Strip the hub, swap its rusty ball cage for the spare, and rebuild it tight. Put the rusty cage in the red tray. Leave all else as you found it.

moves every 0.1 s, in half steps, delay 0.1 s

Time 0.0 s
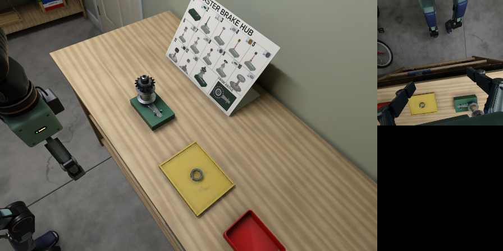C557 R441621306500600500430500571138e370508274

hold
B502498499
B506493498
B512487496
B519480493
B524475491
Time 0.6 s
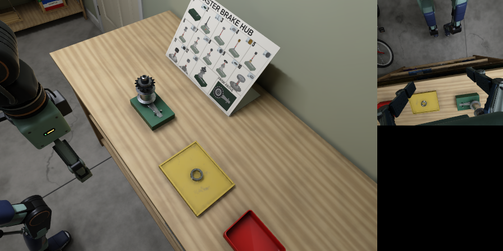C557 R446620304501600500430500572138e374508274

B528470490
B530467489
B531465488
B531466488
B530468489
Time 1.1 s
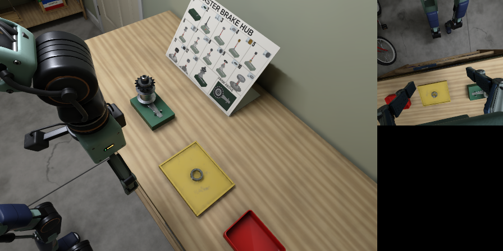C557 R472621299500600500434500575138e397508271

B528471490
B524474491
B520478493
B514485495
B508492497
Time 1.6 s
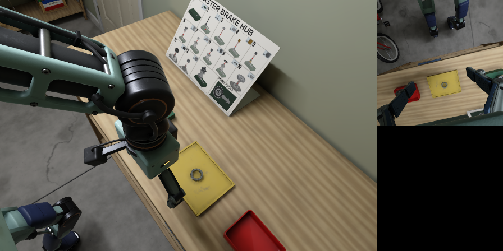C557 R493621293500600500436500577138e418508268

hold
hold
R496500516500502500460
R493500537500504500460
R490500565500506500460
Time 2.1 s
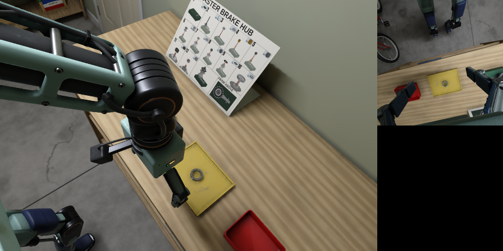C557 R494621295500600500437500578134e421508268

R485500586500510500460
R481502598500510500460
R482502599500510500460
R482500599500510500460
R480502602502510500465
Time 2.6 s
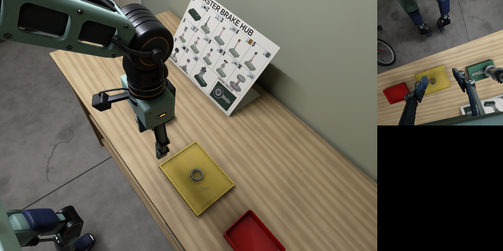C557 R489621320500600499445501583067e424510275

R482504601502512500500
R482504599502512500500
R482504599502510500500
R482504599502510500500
R482506599502510500500
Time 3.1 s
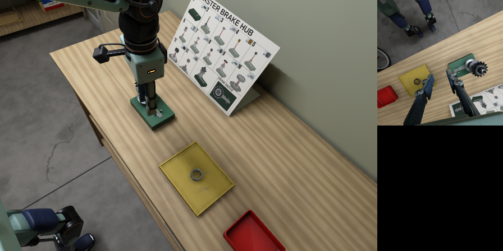C557 R484622348500600499454501589039e429515287

R482508601500510500500
R482510599502512500500
R483512597502512500500
R484514591502510500500
R487520578502508500500
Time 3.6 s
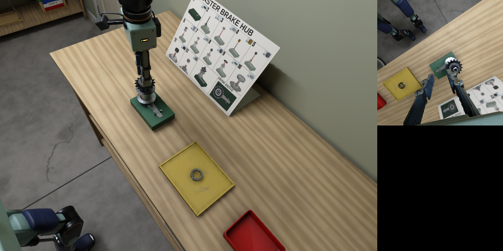C557 R478624375500600499464501593039e434524303

R491520548502506500500
R496518526
R499510511
hold
hold
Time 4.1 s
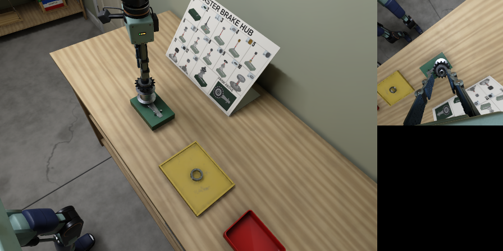C557 R477629385500600499467501594039e435531312

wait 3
R502500500
hold
R502500500
hold
hold
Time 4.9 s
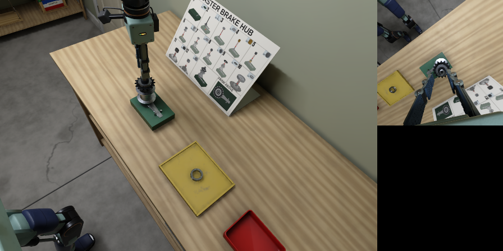C557 R477628385500600500467500594039e435531312

R499516504500516500500
R501532510500528502500
R500538508500532502500
R501534504500528500500
R498524500500516500500
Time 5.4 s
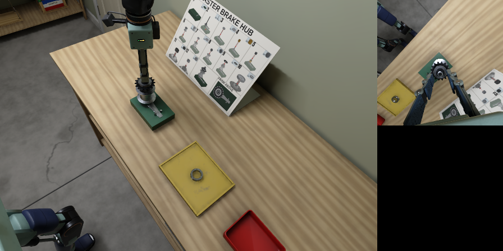C557 R477635386500600500486500599039e435533315

R498512500500506500500
hold
hold
R500500500500500500461
hold
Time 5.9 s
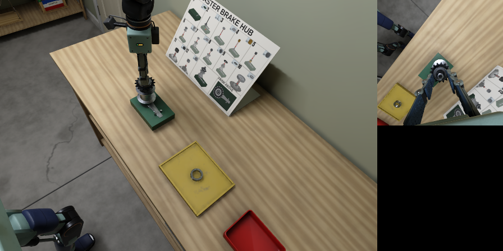C557 R477637386500600500491500600039e435534316

hold
hold
hold
hold
R502500500500492500500
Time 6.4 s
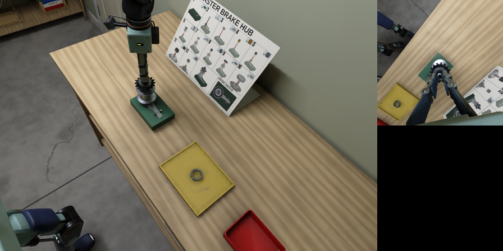C557 R477637386500600500490500600016e435534316

R502500500500454500500
R500500500502414500500
R500500500502394500500
R500500500500390500500
R502500500500390500500
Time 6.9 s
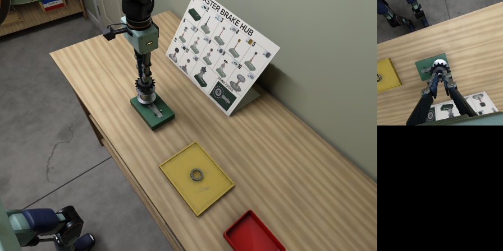C557 R477637386500600500432500573016e438534314

R502498500502392500500
R502498500502390500500
R502498500500390500500
R502498500500390500500
R501498498502390500500
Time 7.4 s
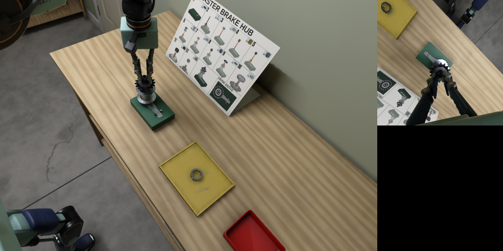C557 R477637386500600500402500478016e445536311

R501498498502392500500e529510482
R502498500500390500500
R502498500500390500500
R501498498502392500500
R501498498502392500500
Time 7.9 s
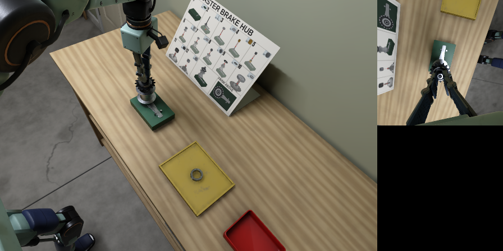C557 R477637386500600500469500405016e452539307

R502498500500392500500
R502498500500392500500
R501498498502390500500
R501498498502392500500
R501498498500400500500
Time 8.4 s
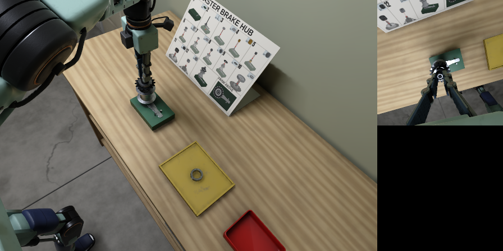C557 R477637386500600500566500425016e458543304

R502498500500436500500
R501498498500478500500
hold
hold
R501498498500500500510
hold
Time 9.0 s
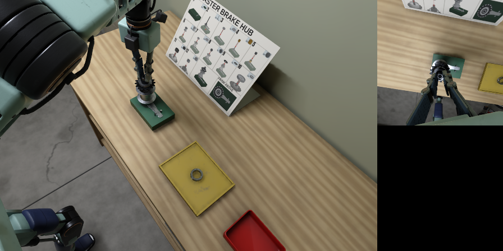C557 R477637386500600500590500456016e461545302

hold
hold
R498502500500526500500
R498500500500570500500e491492504
R500500500500600500500
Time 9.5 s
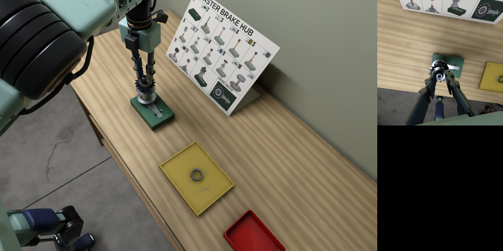C557 R477637386500600500586500449026e460544302

R500500502500608500500
R498500500500610500500
R498500500500610500500
R498500500498610500500
R500500500498610500500
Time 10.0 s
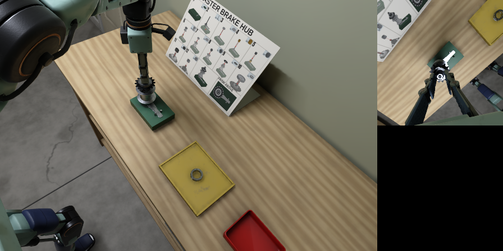C557 R477637386500600500503500400026e454540305

R500500500500610500500
R500500500500610500500
R500500500500610500500
R500500502500610500500
R500498500500610500500
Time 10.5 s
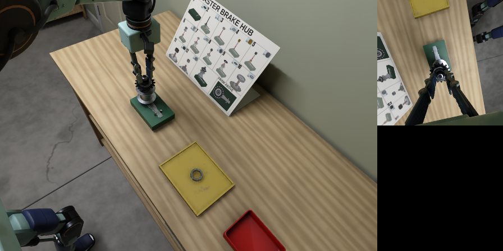C557 R477637386500600500415500447026e448537309

R500500500498608500500
R500502500498610500500
R500500500500610500500
R500498500500610500500e482494509
R498500500500608500500
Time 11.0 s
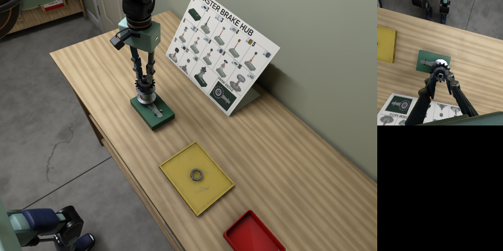C557 R477637386500600500412500548026e441535312

R498502500500608500500
R500500500498610500500
R500500498498608500500
R500502500500610500500
R500500500500610500500
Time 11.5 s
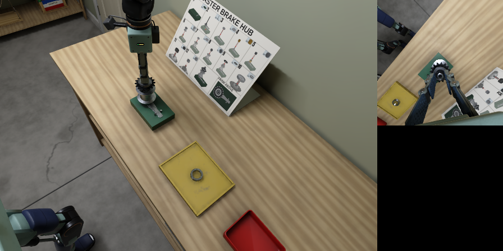C557 R477637386500600500497500600026e435534316

R500500500500610500500
R500500500500608500500
R498500500498610500500
R500500500498608500500
R500502500500610500500
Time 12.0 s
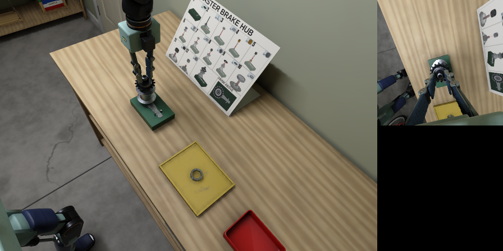C557 R477637386500600500585500553026e428534320

R500500500500610500500
R500500500498610500500
R500500502498584500500
R500500500500540500500
hold
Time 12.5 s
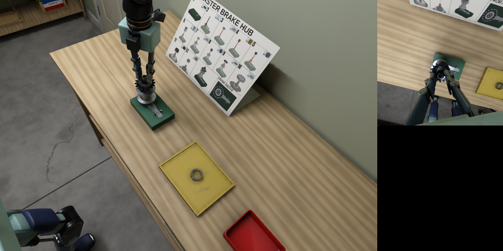C557 R477637386500600500591500459026e423536324

hold
R500502500500500498474
hold
hold
hold
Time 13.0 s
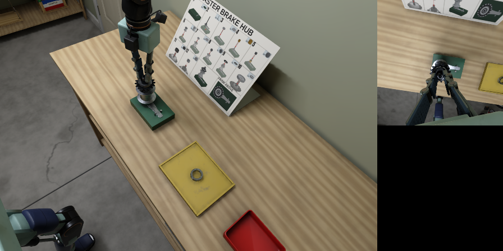C557 R477637386500600500589500455017e422536324

hold
hold
R500498500500474500500
R500498500500430500500
R500498500500400500500
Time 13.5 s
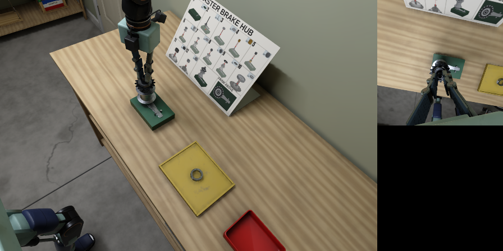C557 R477637386500600500593500462016e423536324

R500498500500392500500
R500498500500390500500
R500498500500390500500
R500498500502390500500
R500498500502388501500e530496480
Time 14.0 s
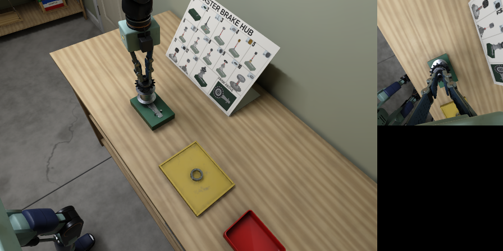C557 R477637386500600500582500557016e428535320

R500498500500390502500
R500498500500390500500
R500498500502390500500
R500498500500392500500
R500498500500390500500
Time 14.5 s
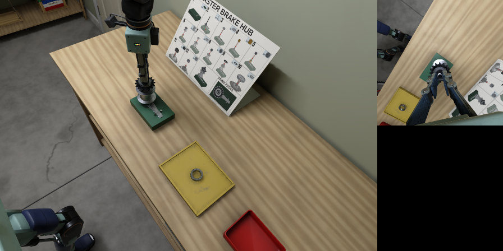C557 R477637386500600500491500600016e435534316

R500498498500390502500
R500498498500392502500
R500498498500390500500
R500498498502392500500
R502496500500390500500
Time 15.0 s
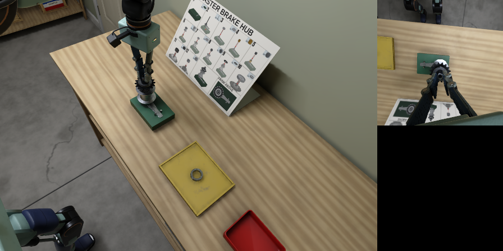C557 R477637386500600500409500542016e441535312

R502496500500390500500e531510484
R502496500500390500500
R501496498502388500500
R501496498502390500500
R501496498500392500500
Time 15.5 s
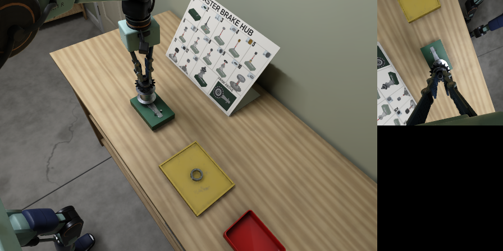C557 R477637386500600500419500442016e448537308

R502496500500390500500
R501496498500392500500
R501496498500390500500
R501496498500390500500
R501496498500390500500
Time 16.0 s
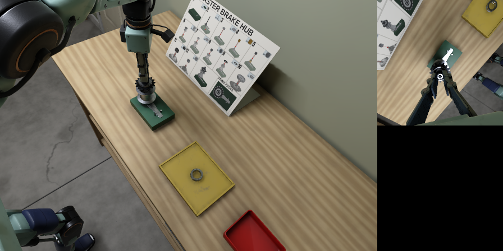C557 R477637386500600500509500400016e455540305

R501496498502390500500
R501496498502390500500
R501496498500414500500
R502496500500458500500
hold
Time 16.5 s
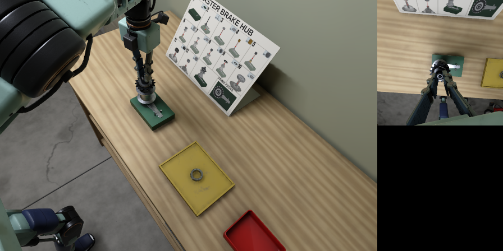C557 R477637386500600500587500452016e460544302

R501496498
hold
R501496498500502500510
hold
hold
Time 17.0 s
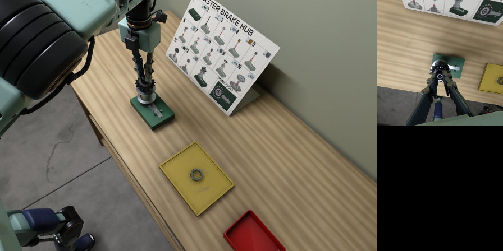C557 R477637386500600500590500456018e461545302

hold
R498502500500524500500e498500500
R498502500500570500500
R498500500500600500500
R498498500500608500500
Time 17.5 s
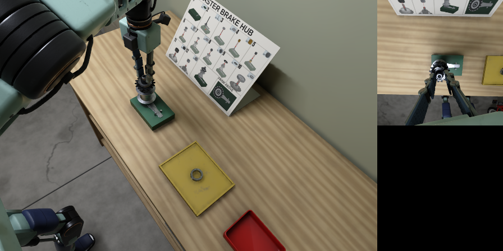C557 R477637386500600500576500435026e460544303

R500500500498608500500
R500500500498610500500
R499500502500610500500
R498500500500610500500
R500500500500608500500e482490511
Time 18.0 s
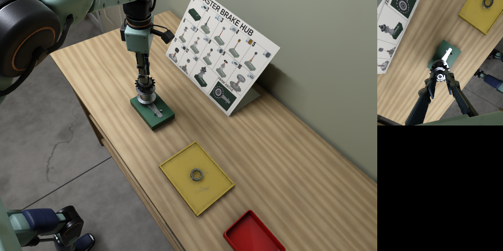C557 R477637386500600500481500402026e453539306

R502500500500610500500
R500500500498610500500
R498500500498608500500
R500500500500610500500
R500500500500610500500
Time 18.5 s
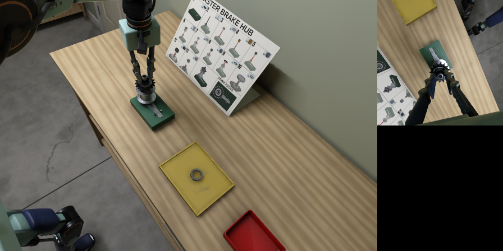C557 R477637386500600500406500466026e447536309

R500500500498610500500
R498500500498610500500
R500500500500608500500
R500500500500612500500
R500500500500612500500
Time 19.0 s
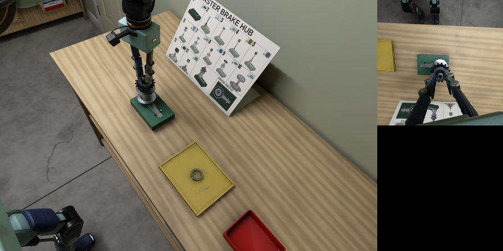C557 R477637386500600500423500564026e440535313

R500500500500610500500
R500500500498608500500
R500500500498608500500
R500502500500608500500
R500500500500610500500
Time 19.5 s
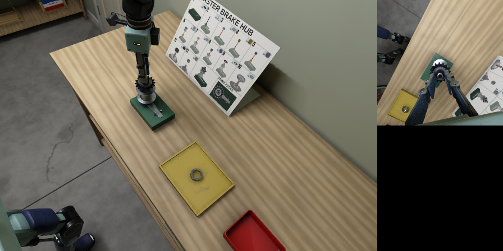C557 R477637386500600500518500598026e433534317

R500500500498612500500
R498500500498612500500
R498500500500610500500e482500511
R500500500500610500500
R502502500498608500500
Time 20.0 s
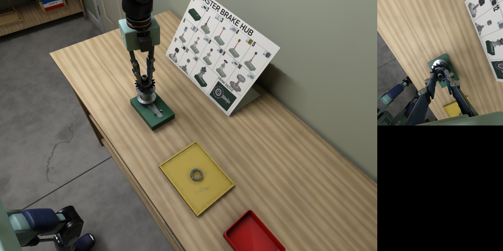C557 R477637386500600500594500533026e427535321

R500502500498610500500
R498500500500586500500
R500498500500538500500
R502500500
hold
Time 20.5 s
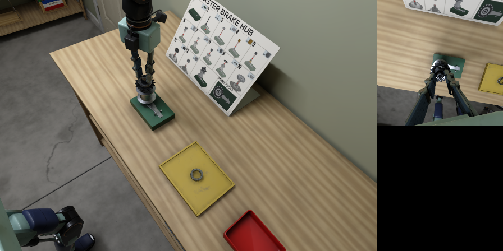C557 R477637386500600500589500455026e423536324

R498500500500500500474
hold
R500500500
hold
hold
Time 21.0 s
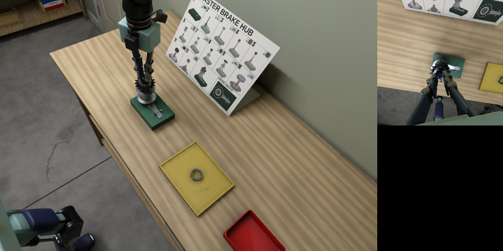C557 R477637386500600500589500455017e423536324

hold
R500500500500474500500
R500500500500430498500
R500500500500400498500
R500500500500392500500
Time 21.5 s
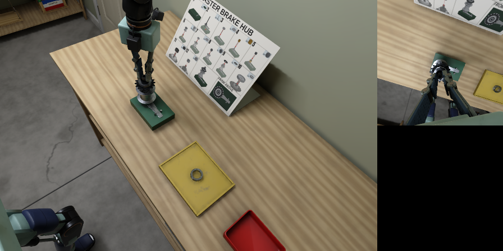C557 R477637386500600500598500479016e424535323

R500500500500392500500
R500500500502392500500
R500500500502390501500
R500500500500390502500
R500500500500390500500
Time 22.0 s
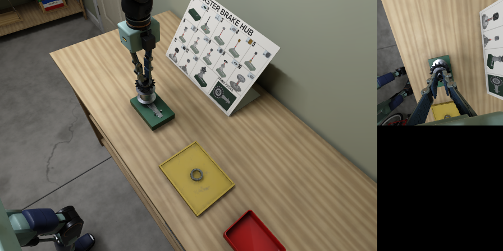C557 R477637386500600500568500573016e430534319

R500500500502388500500
R500500500502388500500
R500498500500390500500
R500498500500392500500
R502498500500390502500
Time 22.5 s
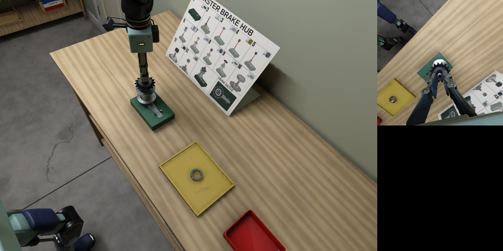C557 R477637386500600500470500596016e436534315

R502498500500390502500
R500498500500390500500e530504480
R500498498502390500500
R502498500502388500500
R502498500500390500500
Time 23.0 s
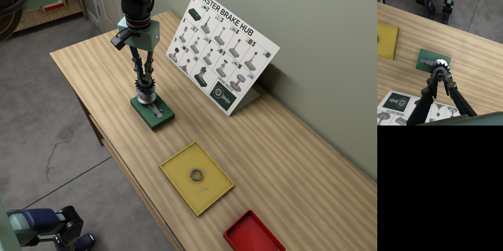C557 R477637386500600500403500522016e443535311

R502498500500392500500
R502498500500390500500
R501498498500390500500
R501498498502390500500
R501498498502392500500
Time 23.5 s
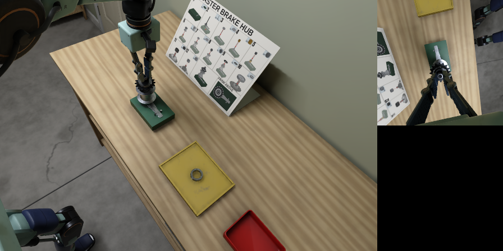C557 R477637386500600500433500426016e450538308

R502498500500390500500
R502498500500390500500
R501498498500392500500
R501498498502390500500
R501498498502392500500
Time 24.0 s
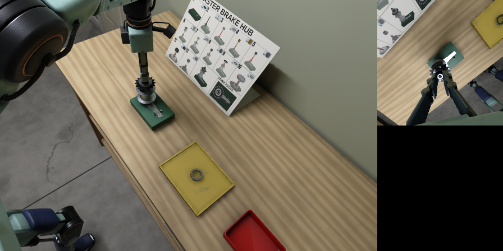C557 R477637386500600500530500405016e456541305

R501498498500390500500
R501498498500414500500e520518491
R501498498500462500500
hold
hold
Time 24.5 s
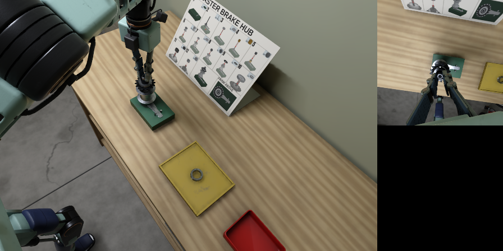C557 R477637386500600500589500455016e461545302

R501498498500500500510
hold
hold
hold
R498502500500508500500
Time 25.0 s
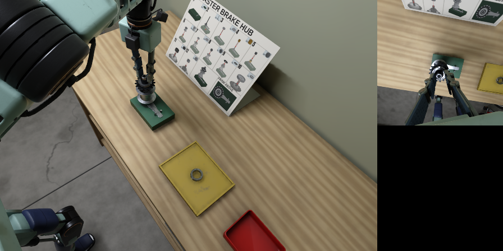C557 R477636386500600500590500456026e461545302

R498500500500548500500
R498500500500588500500
R498500500500606500500
R500500500500610500500
R500500500498610500500
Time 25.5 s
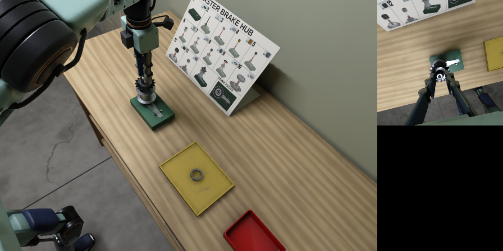C557 R477637386500600500552500415026e458542303

R500500500498608500500
R500500500500610500500
R500498500500610500500
R500498500500610500500e482490511
R500500502500610500500
